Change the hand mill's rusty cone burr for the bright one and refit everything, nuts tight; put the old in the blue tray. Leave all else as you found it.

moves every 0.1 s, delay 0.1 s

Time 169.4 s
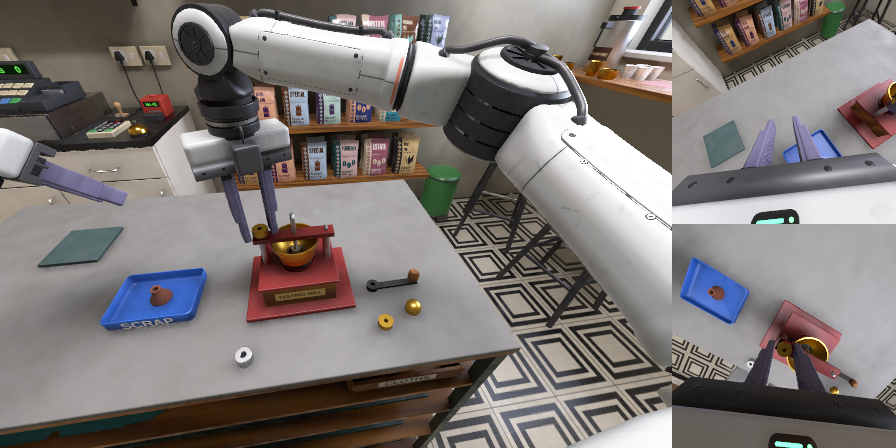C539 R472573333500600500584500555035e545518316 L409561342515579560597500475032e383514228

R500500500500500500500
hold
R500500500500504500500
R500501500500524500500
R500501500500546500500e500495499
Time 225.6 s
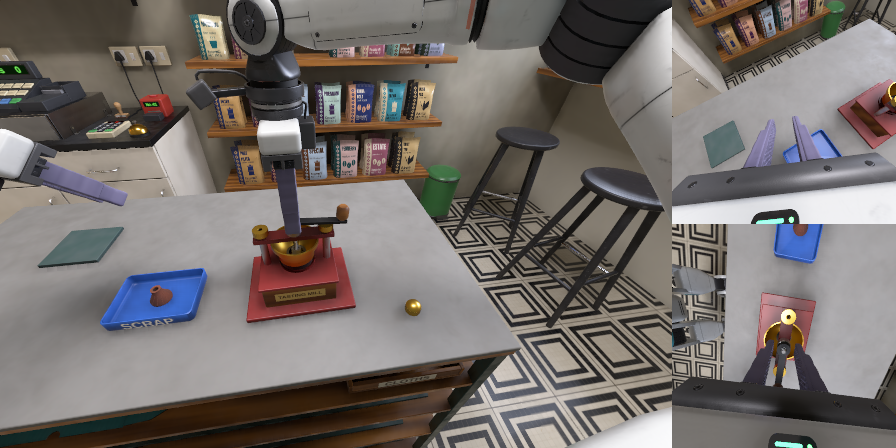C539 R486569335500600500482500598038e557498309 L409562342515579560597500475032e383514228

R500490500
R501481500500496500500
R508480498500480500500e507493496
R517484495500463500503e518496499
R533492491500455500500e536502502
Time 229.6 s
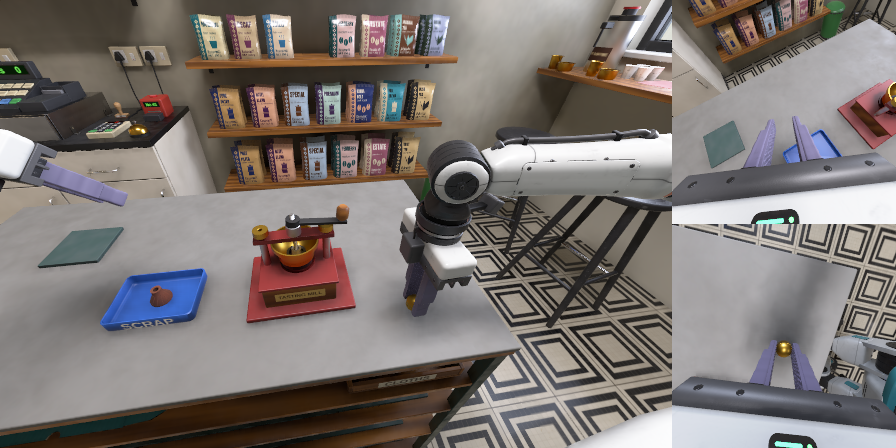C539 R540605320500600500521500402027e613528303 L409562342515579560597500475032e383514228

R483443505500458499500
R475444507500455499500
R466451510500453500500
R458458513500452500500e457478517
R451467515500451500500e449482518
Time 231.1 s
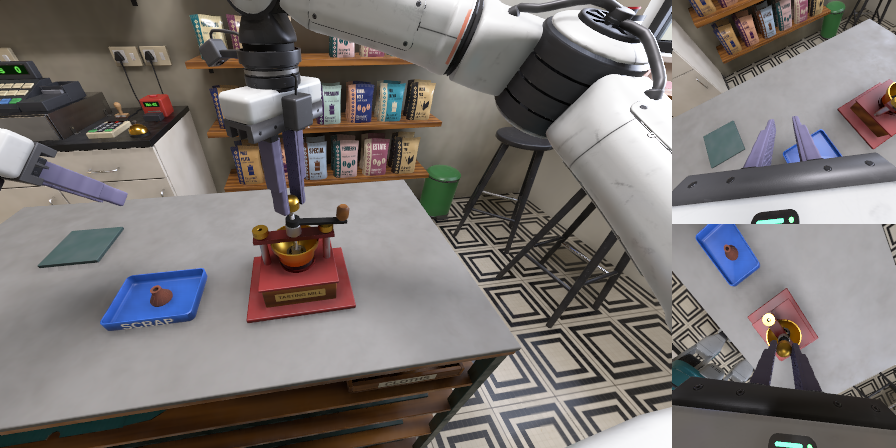C539 R486561335500600500555500584027e556512316 L409562342515579560597500475032e383514228

hold
hold
R500506500
R500510500
R501511500
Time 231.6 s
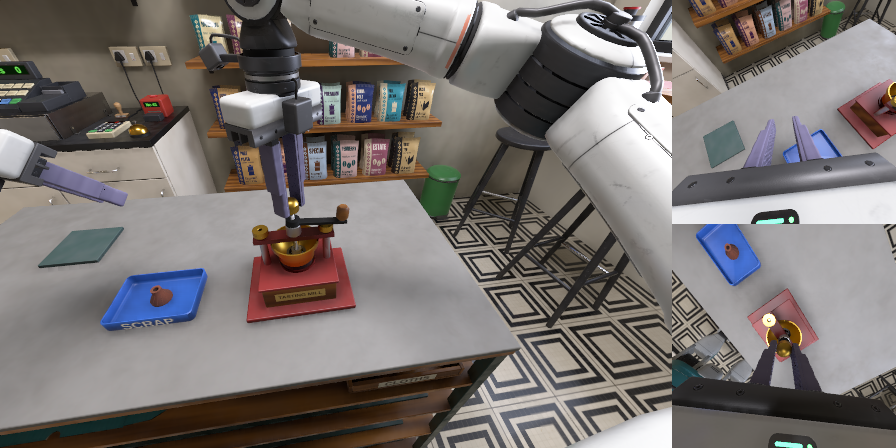C539 R486563335500600500554500584027e557512317 L409562342515579560597500475032e383514228

R501509500
R500505500
hold
hold
R500501500499524500500
R500502500500549500500e500494498
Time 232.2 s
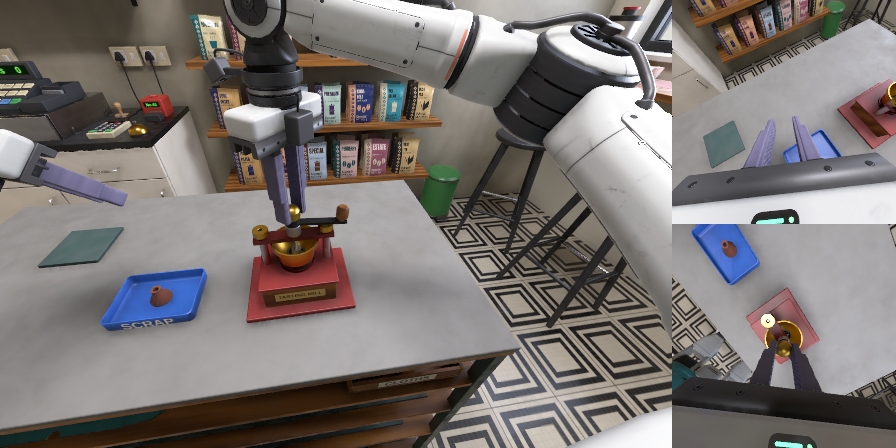C539 R486565335500600500554500584027e557514317 L409562342515579560597500475032e383514228

R500502500500558500500
R500502500500558500500e500492497
R500502500500558500500
R500502500500558500500e500493497
R500502500500559500500
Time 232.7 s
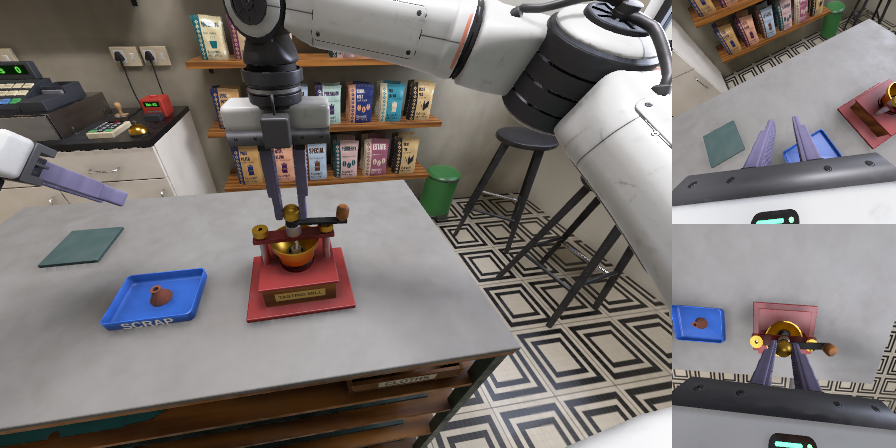C539 R486565335500600500600500498027e558511316 L409561342515579560597500475032e383514229

R500502500500559500500e500492497
R500502500500558500500
R499502500500558500500e499491496
R499502500500559500500
R499502500500559500500e499491495
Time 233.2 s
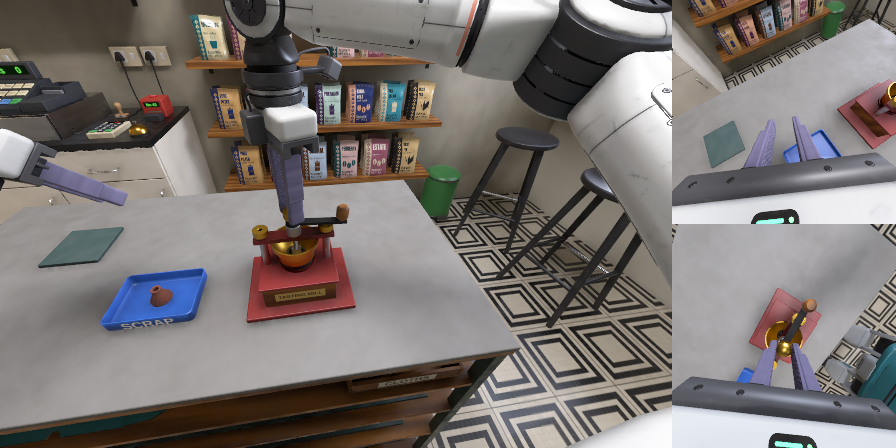C539 R486565335500600500543500410027e558506314 L409561342515579560597500475032e383514228

R500502500500558500500
R500502500500558500500e498490495
R499502500500558500500
R499502500500559500500e497489494
R499502501500559500500
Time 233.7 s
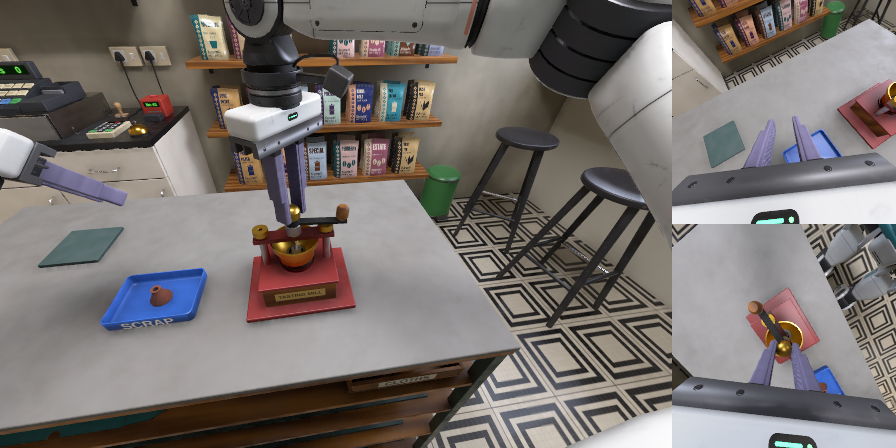C539 R486565335500600500438500421027e557501311 L409561342515579560597500475032e383514229

R500502501500558500500e497489493
R500502501500558500500
R500502501500558500500e495489492
R500502501500559500500
R500502501500559500500
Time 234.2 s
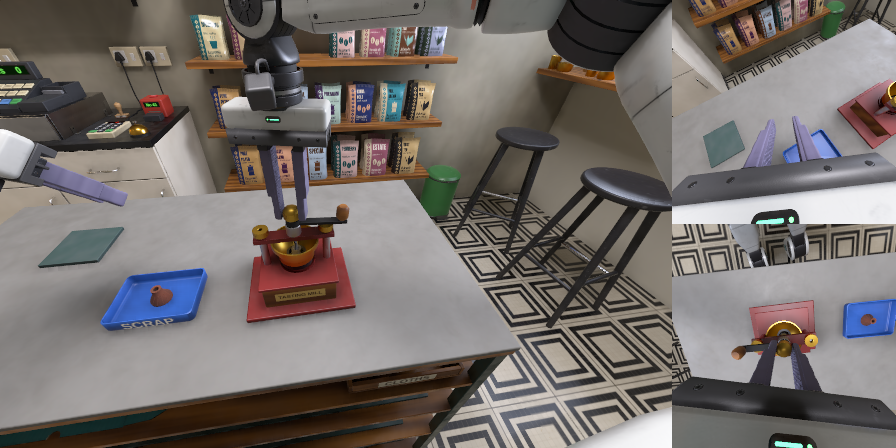C539 R486566335500600500402500520027e556495307 L409562342515579560597500475032e383514229

R500502501500558500500e499499499
R500502501500554499510e500503502
R500502501500534500500
R500502501500512500500
hold
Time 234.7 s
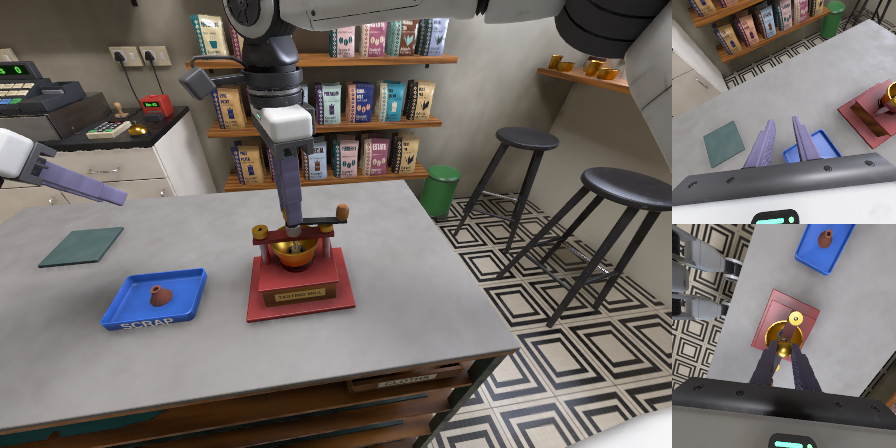C539 R486566335500600500460500591027e555493306 L409561342515579560597500475032e383514228

hold
hold
R500499499500496500500
R500498499500476500500
R500498500500456500500
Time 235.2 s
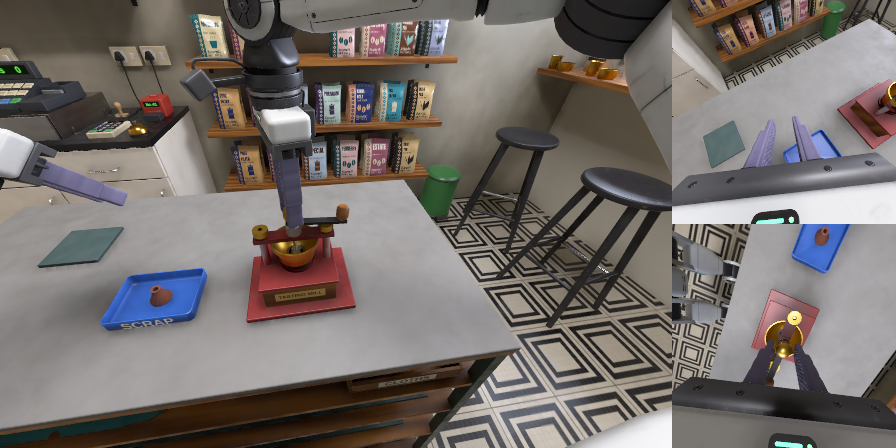C539 R486566335500600500461500592037e555494306 L409561342515579560597500475032e383514228

R500499501500447500500e503509507
R500500500500445500500
R500500500500445500500
R500501500500445500500e502509505
R500501500500445500500
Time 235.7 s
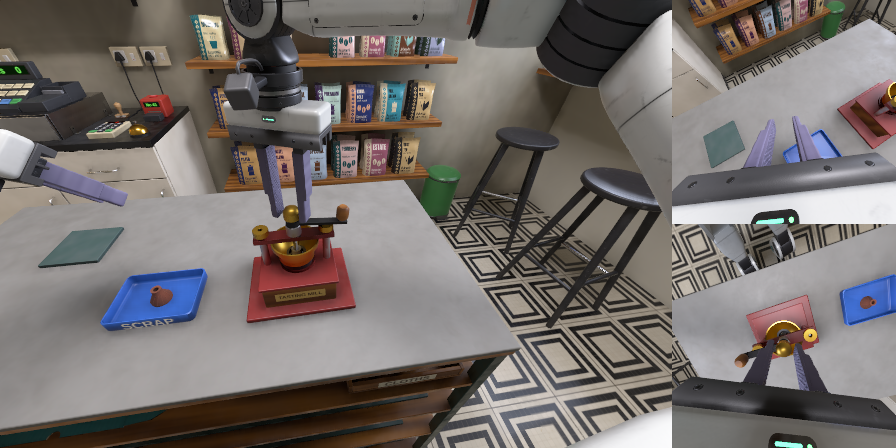C539 R486566335500600500404500529037e557500310 L409562342515579560597500475032e383514228

R500500500500445500500
R500500500500445500500e500509505
R500500500500445500500
R500500500500445500500e500507504
R500500500500445500500
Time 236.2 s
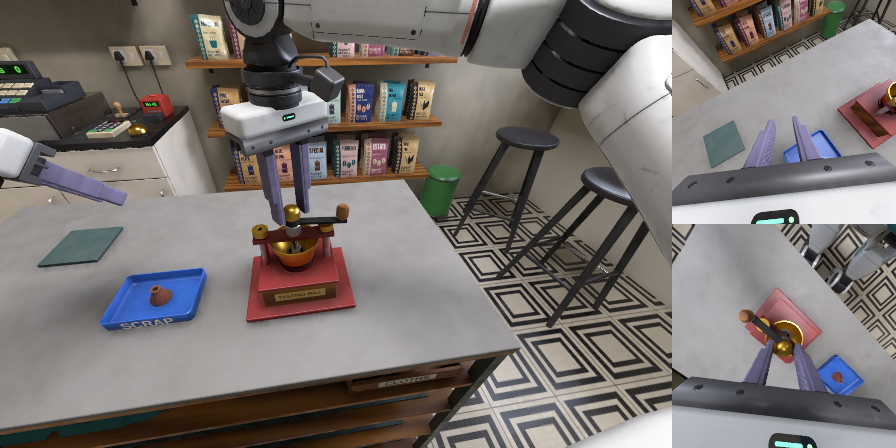C539 R486565335500600500435500424037e558504313 L409561342515579560597500475032e383514228

R500500500500445500500
R500501500500445500500e499507503
R500500500500445500500
R500500500500445500500
R500500501500445500500e500507503
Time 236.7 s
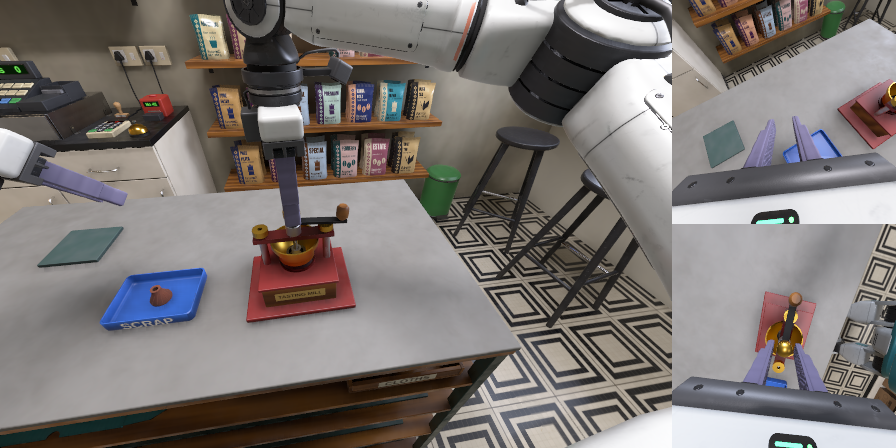C539 R486565335500600500535500406037e558509315 L409561342515579560597500475032e383514228

R500500500500445500500
R500500500500445500500e500505502
R500501500500445500500
R500500500500446500500
R500500500500445500500e500504501
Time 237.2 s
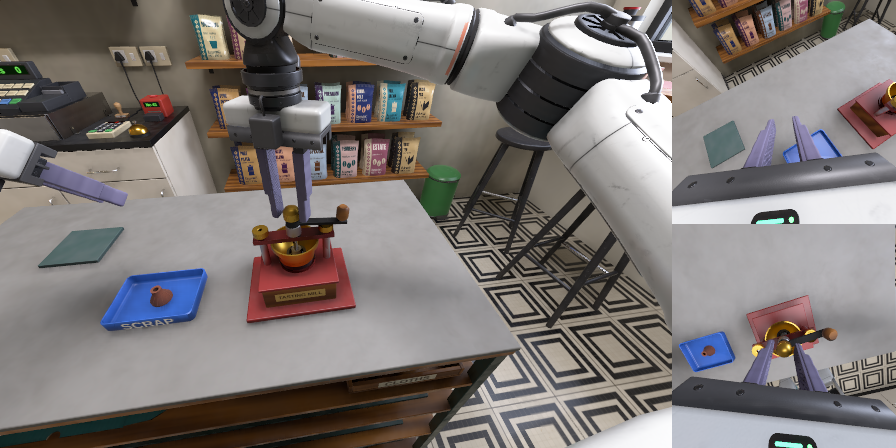C539 R486566335500600500599500484037e557513317 L409562342515579560597500475032e383514228

R500500500500445501500
R500500500500449501463
R500500500500468500500
hold
hold
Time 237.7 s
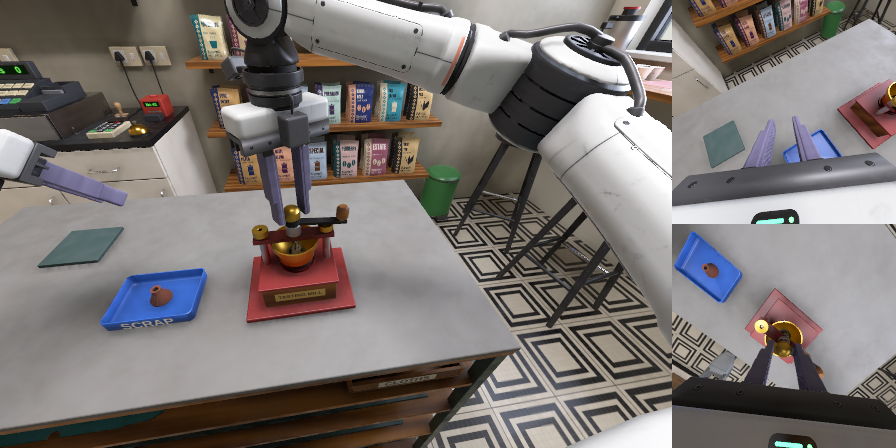C539 R486566335500600500574500567028e557516318 L409562342515579560597500475032e383514228

R500500500500504500500
R500501500500524500500e502494498
R500501500500544500500
R500501500500553500500
R500501500500555500500
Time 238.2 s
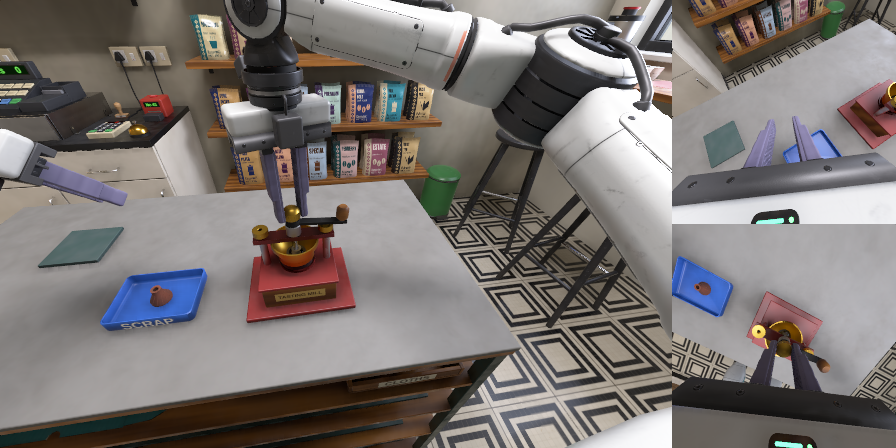C539 R486566335500600500592500539027e557515317 L409561342515579560597500475032e383514228

R500501500500555500500e499493498
R500501500500555500500
R500501500500555500500e500492497
R499501500500555500500
R499501500500555500500
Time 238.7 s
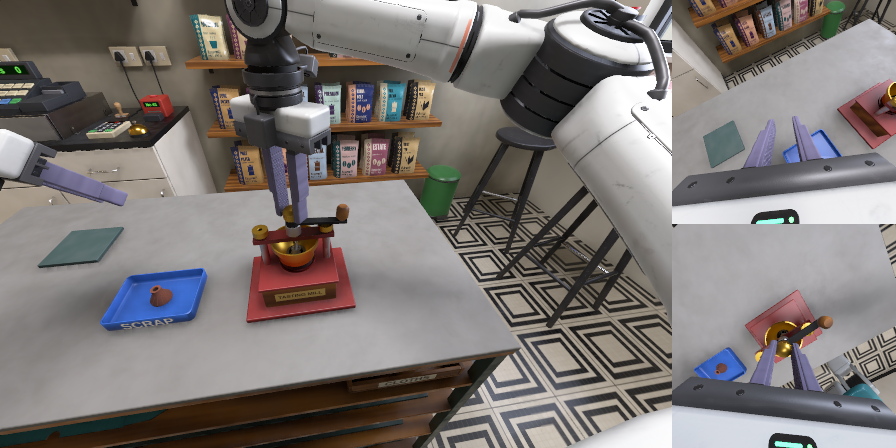C539 R486566335500600500579500439027e558511316 L409561342515579560597500475032e383514228

R499501500500555500500e499492497
R499501500500555500500
R499501500500555500500e499491496
R499501500500555500500
R499501500500555500500
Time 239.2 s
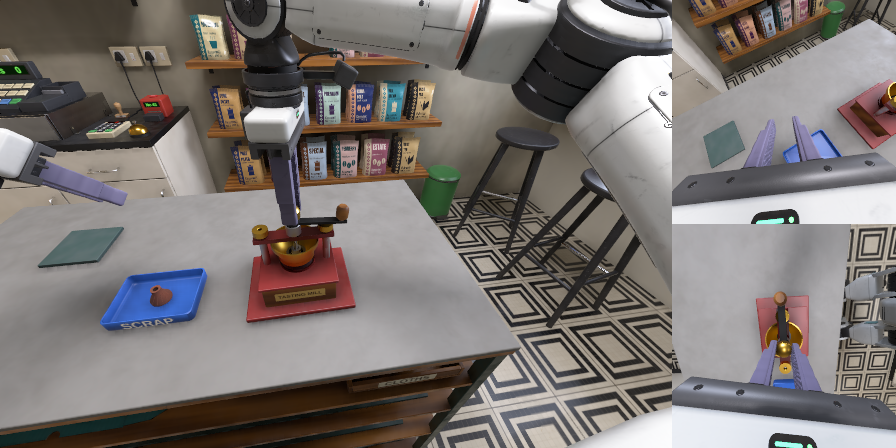C539 R486566335500600500486500401027e558507314 L409561342515579560597500475032e383514228

R499501501500555500500e498491496
R499501501500555500500
R499501501500555500500e498490495
R499501501500555500500
R499501501500555500500e497490494
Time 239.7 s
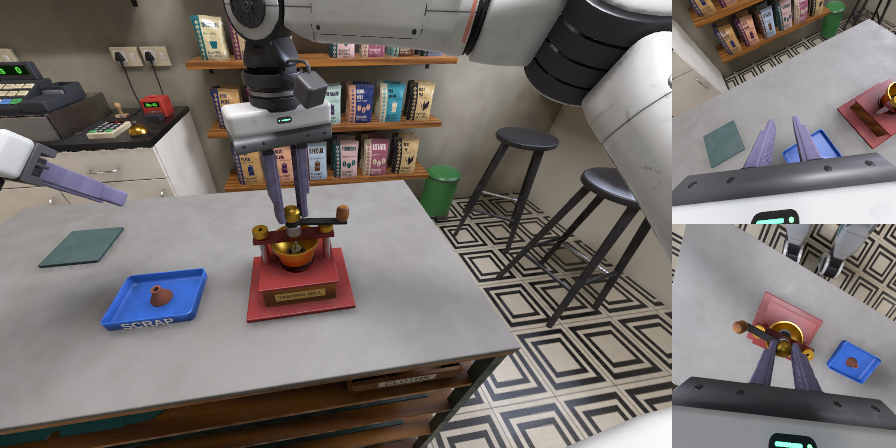C539 R486566335500600500412500453027e557502312 L409561342515579560597500475032e383514229

R500501501500555500500
R500501501500556500500e497490493
R500501501500556500500
R500501501500555500500e496489493
R500501501500551500510
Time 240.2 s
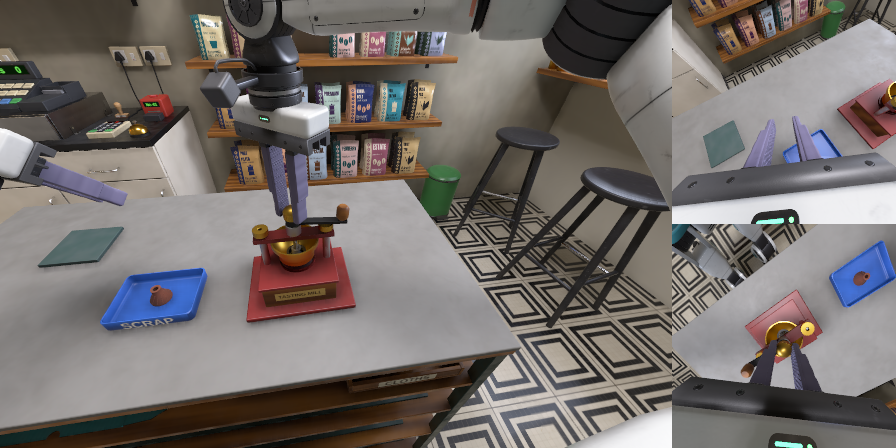C539 R486566335500600500422500563027e556497309 L409561342515579560597500475032e383514229

R500501501500531500500
R500501501500511500500
hold
hold
hold
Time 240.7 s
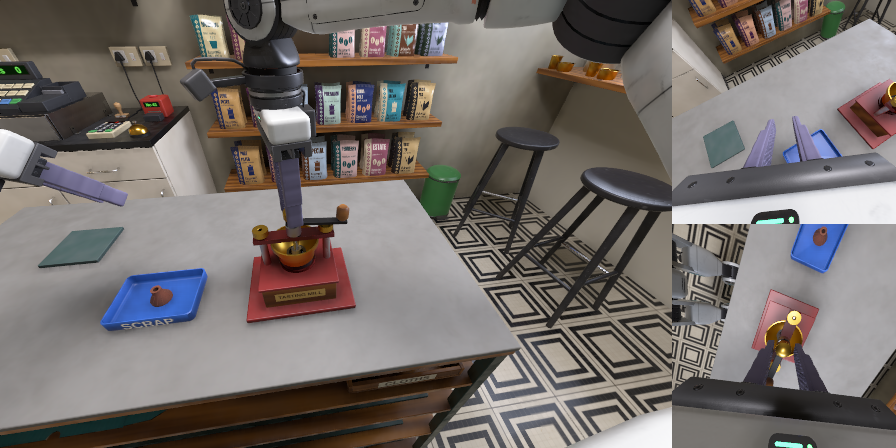C539 R486566335500600500462500592037e555494307 L409562342515579560597500475032e383514228

hold
hold
R500500500500476500500
R500499500500453500500e502508505
R500500500500446500500
R500500500500445500500
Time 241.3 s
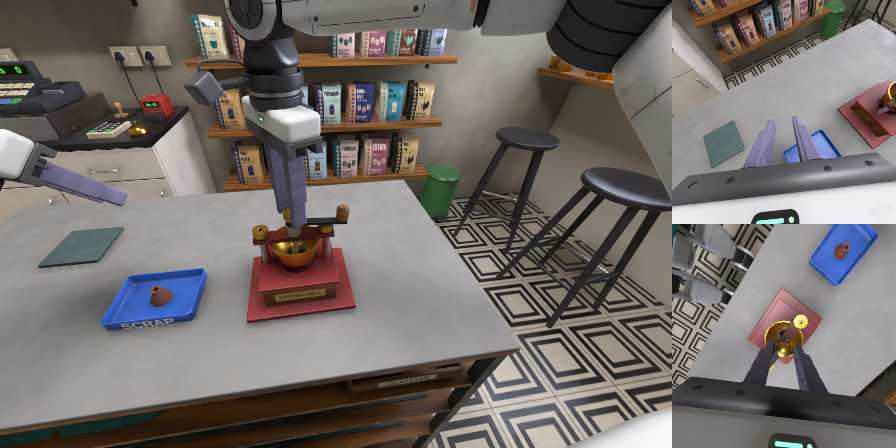C539 R486566335500600500440500580037e556496308 L409562342515579560597500475032e383514228

R500500500500445500500e502509506
R500500500500445500500
R500500499500445500500
R501500500500445500500e501508505
R500500500500445500500
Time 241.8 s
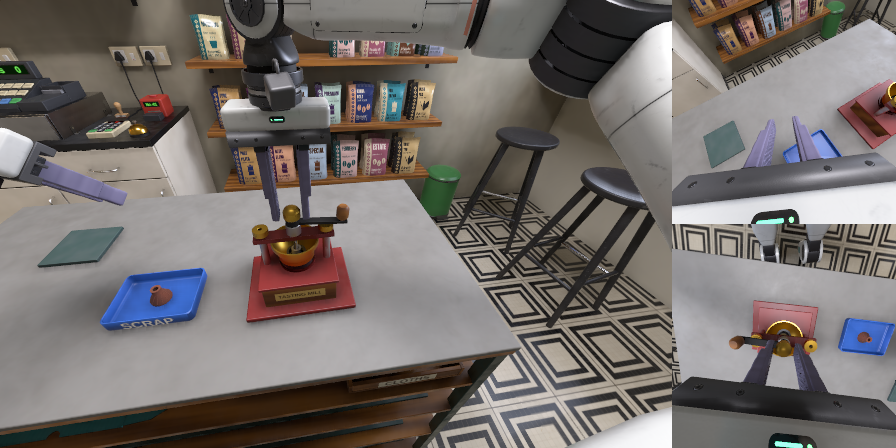C539 R486566335500600500403500477037e558502312 L409561342515579560597500475032e383514228

R500500500500445500500
R500500500500445500500e500508504
R500500500500445500500
R499500500500445500500e499507503
R500501500500445500500
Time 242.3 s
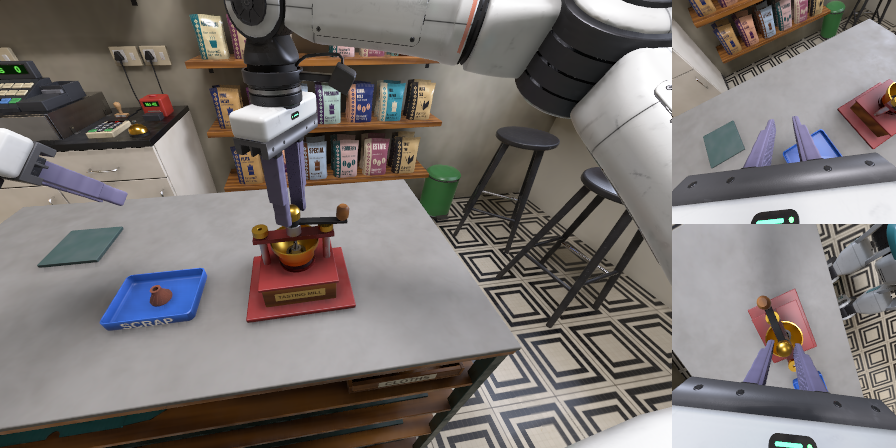C539 R486566335500600500462500407037e558507314 L409561342515579560597500475032e383514228

R500500500501445500500
R500500500500445500500e500506503
R500500500500445500500
R500500500500445500500
R500500500500445500500e500506502
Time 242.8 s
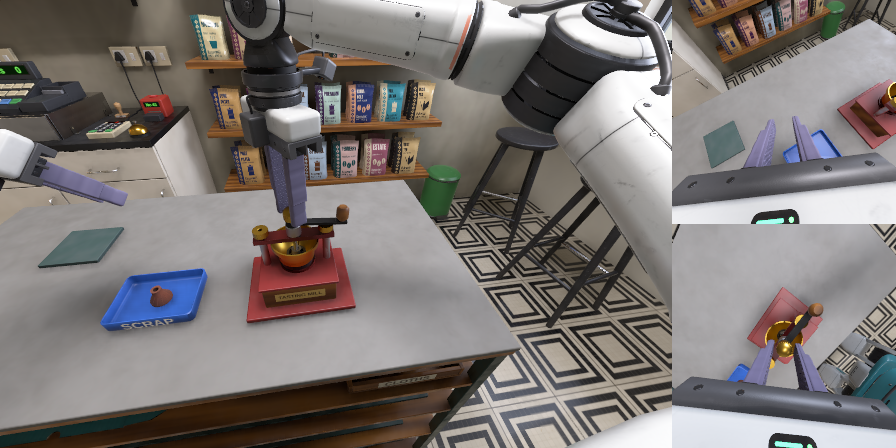C539 R486566335500600500562500421037e558511316 L409562342515579560597500475032e383514228

R500501500500445500500
R500500500500445500500e500505501
R500500500500445500500
R500500500500445500500
R500500500500449500463e499505502
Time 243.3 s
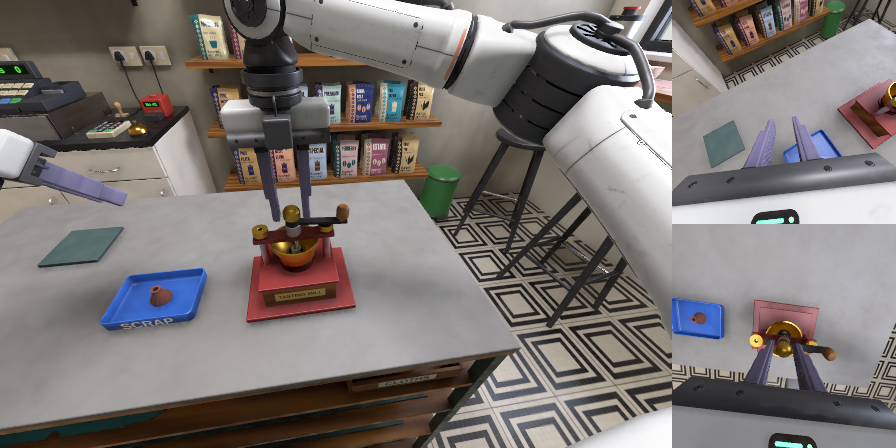C539 R486566335500600500597500525037e557515317 L409561342515579560597500475032e383514228

R500500500500469500500
R500500500500489500500
hold
hold
hold
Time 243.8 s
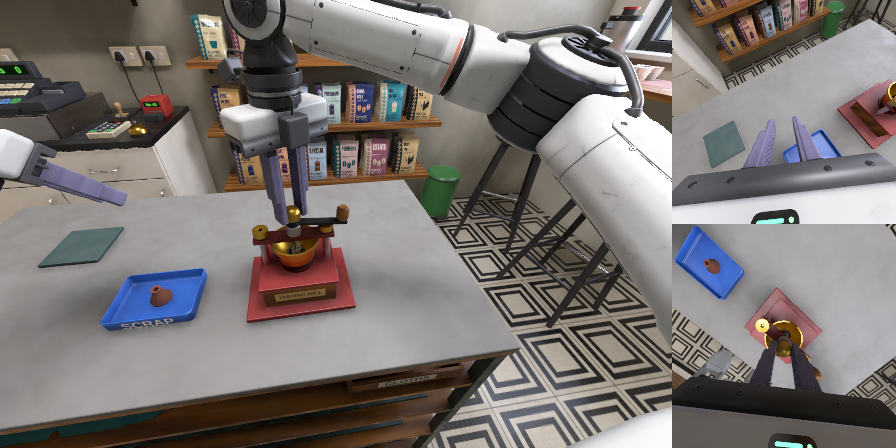C539 R486566335500600500573500569027e557516318 L409562342515579560597500475032e383514228

R500500500500504500500
R500501500500524500500
R500501500500545500500e502494498
R500501500500553500500
R500501500500555500500
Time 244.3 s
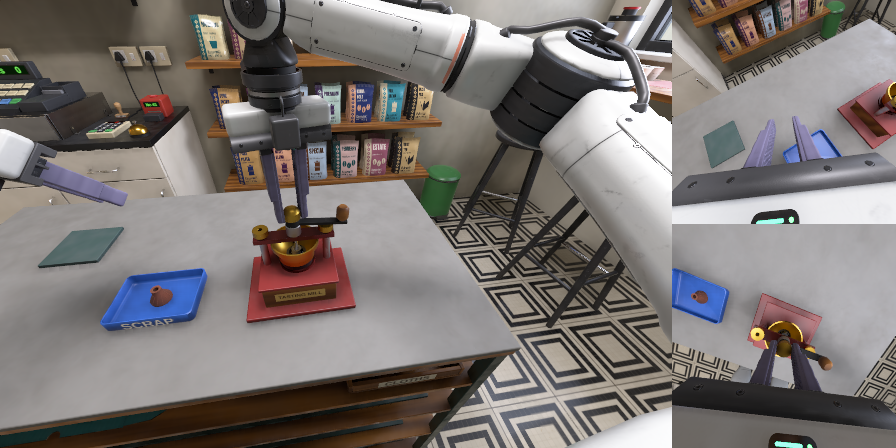C539 R486566335500600500596500529027e557515318 L409562342515579560597500475032e383514228

R500502500500555500500e501494498
R500502500500555500500
R500502500500555500500e501492497
R500502500500555500500
R499502500500555500500
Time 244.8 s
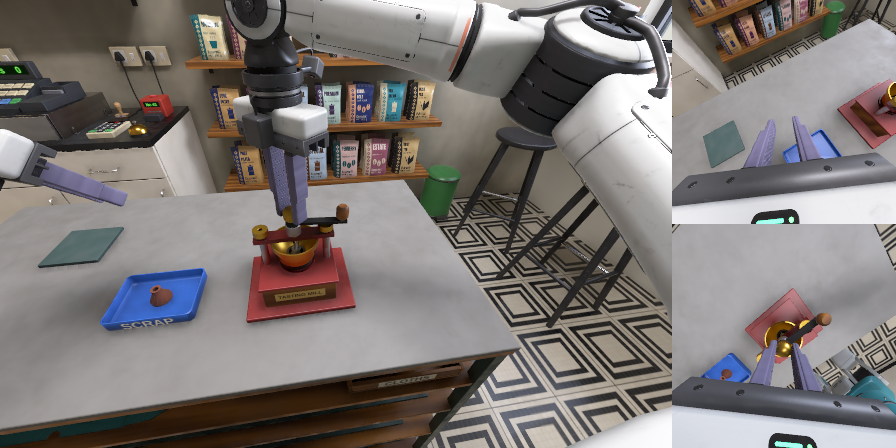C539 R486566335500600500572500431027e558511316 L409562342515579560597500475032e383514228

R499502500500555500500e500493497
R499502500500555499500
R499502500500555499500
R499502500500555500500e500491496
R499502500500555500500
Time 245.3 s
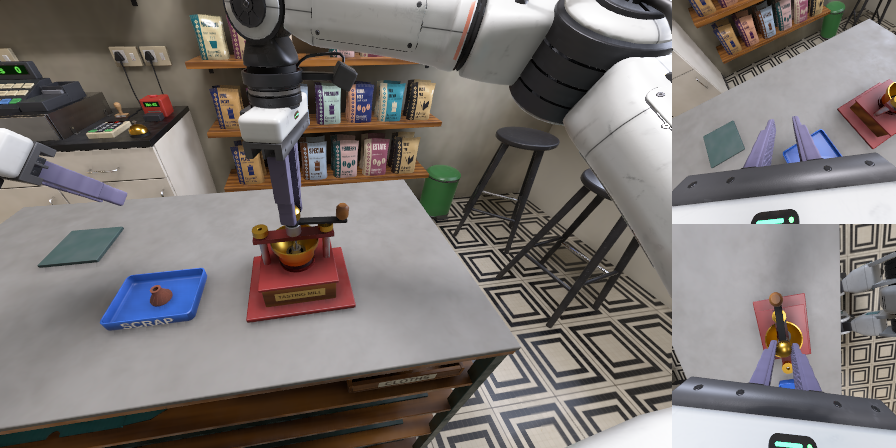C539 R486566335500600500476500403027e558508315 L409561342515579560597500475032e383514228

R499502501500555500500
R499502501500555500500e498491496
R499502501500555499500
R499502501500555499500
R500502501501555500500e498489494
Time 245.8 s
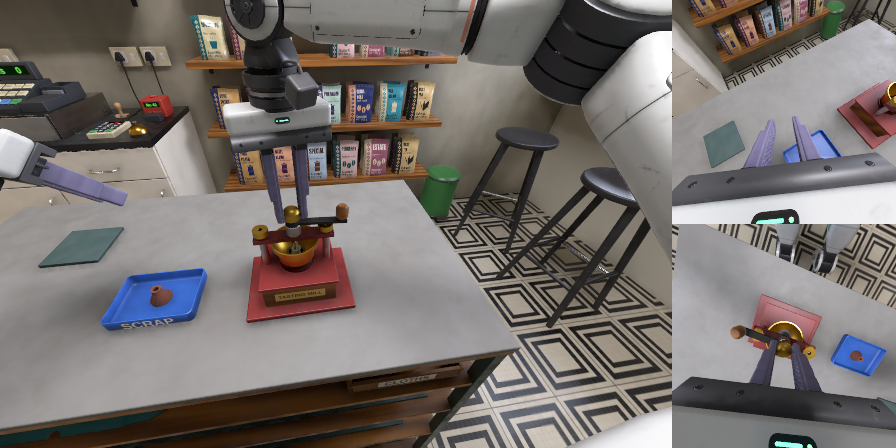C539 R486566335500600499404500473027e557503312 L409561342515579560597500475032e383514229

R500502501501555500500
R500502501501555499500e497489493
R500501501500555499500
R500501501500555500500e496489492
R500501501500551500510
